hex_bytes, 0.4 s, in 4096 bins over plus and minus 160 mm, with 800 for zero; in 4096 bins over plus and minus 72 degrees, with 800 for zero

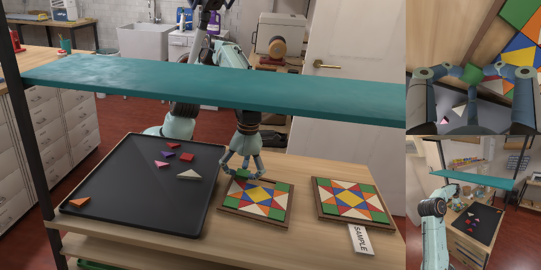R 139 514 736, 1 100 3, -33 4 -94, 40, tips 0 -28 132, 26 12 132, -25 12 132. Base. Camera 547, 2 47 88, 100 -4 0

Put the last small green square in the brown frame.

7FB80D81F808802800D25800800800800800800800800800800800800
